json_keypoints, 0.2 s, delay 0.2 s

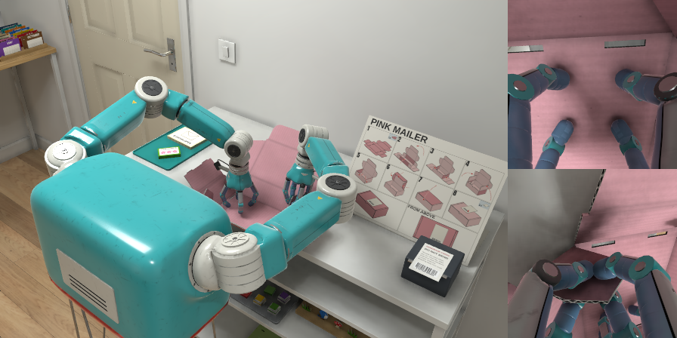R 515 -108 58, -29 7 -95, -66 70 26, 0, tips 0 -7 122, 10 0 119, 0 6 122, -6 0 123. L 454 50 15, -1 -1 -100, 72 69 -1, 54, tips 0 34 123, 33 0 123, 0 -34 123, -33 0 123. Base. Camera -483 -709 968, 66 50 -56, 61 -80 1
{"right": {"points": [550.0, -116.4, 172.2, 521.3, -115.0, 55.3, 508.0, -101.0, 60.4], "thumb": [0.0, -7.3, 121.7], "index": [10.2, 0.0, 119.1], "middle": [0.0, 5.7, 122.5], "ring": [-6.1, 0.0, 122.6]}, "left": {"points": [454.6, 50.5, 135.4, 480.7, 75.2, 15.1, 427.3, 24.3, 15.7], "thumb": [0.0, 33.6, 123.2], "index": [33.4, 0.0, 123.2], "middle": [0.0, -33.5, 123.0], "ring": [-33.3, 0.0, 123.3]}, "base": [0.0, 0.0, 0.000]}

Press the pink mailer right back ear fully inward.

{"right": {"points": [541.8, -90.3, 166.1, 514.5, -104.8, 49.7, 504.1, -87.8, 51.8], "thumb": [-1.0, 16.6, 103.8], "index": [-14.8, 0.0, 100.1], "middle": [-1.0, -28.3, 88.5], "ring": [29.4, 0.0, 88.0]}, "left": {"points": [454.6, 51.5, 127.9, 479.7, 76.1, 7.2, 425.7, 24.8, 8.6], "thumb": [0.0, 33.6, 122.7], "index": [37.4, 0.0, 124.4], "middle": [0.0, -33.9, 123.1], "ring": [-37.8, 0.0, 124.2]}}
